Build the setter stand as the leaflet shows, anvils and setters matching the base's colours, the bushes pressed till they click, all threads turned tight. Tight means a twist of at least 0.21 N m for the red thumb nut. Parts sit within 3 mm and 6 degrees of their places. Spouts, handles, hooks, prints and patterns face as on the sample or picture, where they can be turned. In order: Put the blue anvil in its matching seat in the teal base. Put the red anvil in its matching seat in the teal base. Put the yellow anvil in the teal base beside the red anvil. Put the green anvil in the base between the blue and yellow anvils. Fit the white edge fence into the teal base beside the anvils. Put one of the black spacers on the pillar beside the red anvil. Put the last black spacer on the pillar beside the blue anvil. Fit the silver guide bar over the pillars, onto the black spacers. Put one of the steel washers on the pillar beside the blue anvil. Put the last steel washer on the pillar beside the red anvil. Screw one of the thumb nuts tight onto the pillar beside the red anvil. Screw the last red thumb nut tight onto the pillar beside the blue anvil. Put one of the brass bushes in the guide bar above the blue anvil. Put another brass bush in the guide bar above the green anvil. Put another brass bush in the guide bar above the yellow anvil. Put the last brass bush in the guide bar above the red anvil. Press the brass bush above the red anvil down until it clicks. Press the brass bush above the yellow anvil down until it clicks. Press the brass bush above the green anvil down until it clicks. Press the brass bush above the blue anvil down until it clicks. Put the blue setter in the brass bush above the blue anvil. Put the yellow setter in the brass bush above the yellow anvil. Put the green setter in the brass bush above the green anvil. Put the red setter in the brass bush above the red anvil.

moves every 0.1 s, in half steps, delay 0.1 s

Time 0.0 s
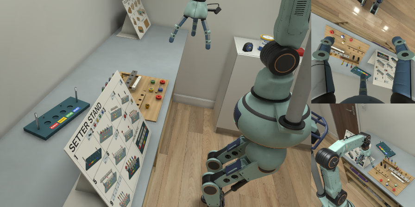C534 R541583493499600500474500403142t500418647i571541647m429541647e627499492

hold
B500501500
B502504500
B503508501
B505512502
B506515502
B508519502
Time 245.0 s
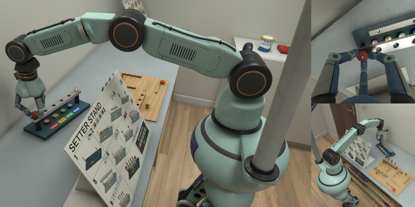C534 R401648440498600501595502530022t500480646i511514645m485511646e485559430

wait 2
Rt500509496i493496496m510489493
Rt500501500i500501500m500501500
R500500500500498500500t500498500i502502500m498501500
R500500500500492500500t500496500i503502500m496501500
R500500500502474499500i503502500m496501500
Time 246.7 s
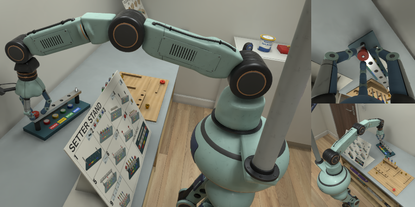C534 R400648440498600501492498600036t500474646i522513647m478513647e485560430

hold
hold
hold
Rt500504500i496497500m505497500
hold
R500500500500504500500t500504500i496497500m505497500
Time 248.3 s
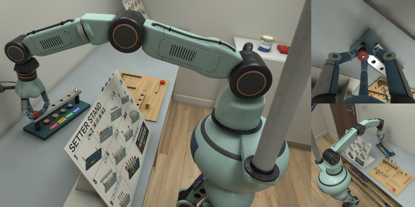C534 R400648440498600501522499597022t500480646i519506646m487512646e484560430

R500498500500504500500t500516492i474496487m517481487
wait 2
Ri473497487m516480487
hold
Ri472498486m516479486
hold
Ri472499486m516478486
hold
Rt501516492i472500486m515477486
R503498501500504500500
R503498501500518500500
R503498501500532500500t501516492i471501486m515477486
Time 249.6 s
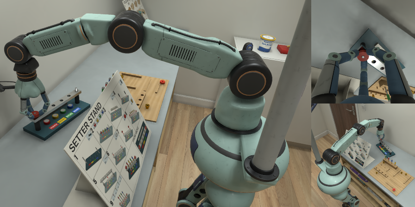C534 R400648440498600502525499597022t500480645i519506646m486511646e484560430

R503498501499538503500
R503498501499538503500t501516492i470503486m514475485
R503496501500538500500
R500498500500538500500t501517492i474499487m512474486
R497498499500528500500t501518492i486490492m510475488
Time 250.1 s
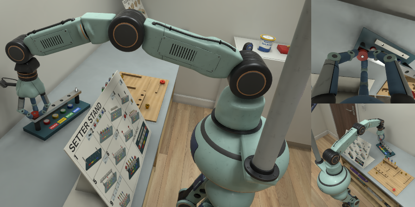C534 R401648440498600501553500585021t500479646i509516644m488511645e485559430

R496498500501518502500t501518491i499483496m509477489
R494498505501510502500t501518491i503485499m514490491
Rt500517492i502484498m519505493
Rm517508496
hold
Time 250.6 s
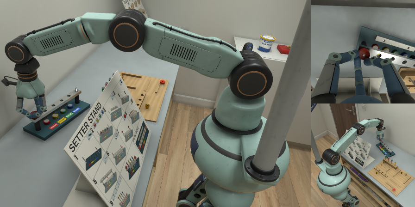C534 R401648439498600501565500576016t500482645i494514637m490490639e485559429

Rt500515493i503484499m514508497
Rt500511495i506486501m510510499
Rt500507497i504494502m504504500
Rt500503499i502497500m502502500
Rt500499500i501501500m499500500
R495502509501498502500t500497499i504502500m498502500
R494502507500494500500t500496499i506503501m497503500
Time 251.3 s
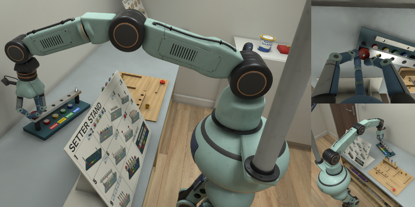C534 R401648439498600501565500576019t500480647i494515637m488490640e485559430

R495502504t500492500i518507506m489514504
R495502503t500492500i525503508m488523506
Rt500497501i531498509m487525507
Rt500501500i515497504m490520505
Ri504496501m499508502
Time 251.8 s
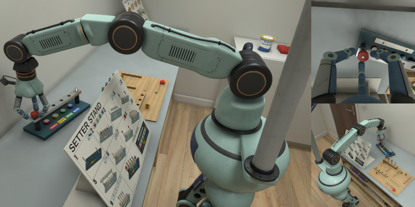C534 R400648440498600501563500577041t500472647i523517646m474512646e484561430

Ri498497500m504500500
Rm505496499
hold
Ri500499500m502498500
hold
hold
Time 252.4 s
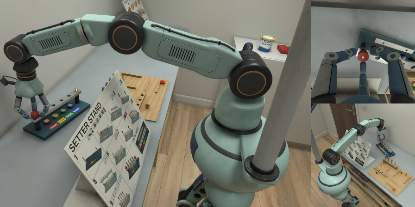C534 R400648440498600501563500578038t500473646i523514646m477513646e484561430

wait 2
R500502500t500510500i496498500m504498500
R500502500500502500500
R500500500500504500500t500505500i496498500m504497500
R500500500500506500500t500499500i496498500m504497500
R501500502500512500500i496498500m502499500
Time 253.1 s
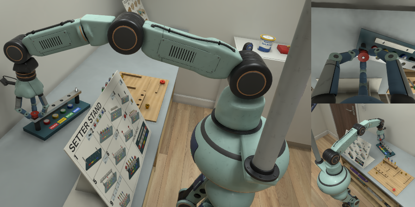C534 R400648439498600501565500576028t500480647i519511646m480511647e484561430

R501500502500516500500t500502499i500499500
R500500500501522502500t500508497i494496497m507496496
R500500500501530502500t500512495i489494494m513493493
R500500500500532500500t500515494i485492492m516490491
R500500500500532500500t500513494i485493492m514489492
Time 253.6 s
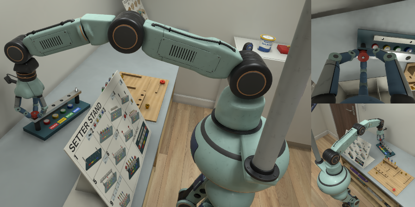C534 R400648439498600502579501561023t500481646i518508646m483512646e484561430

R498498501500534500500t500513494i483494492m514487492
R498498501500534500500t500515493i480494490m515485490
R500498500498532501500t500516492i477495488m517482488
R500498500498532501500t500517492i476495488m518480487
R500498500500524500500i475497488m516479487
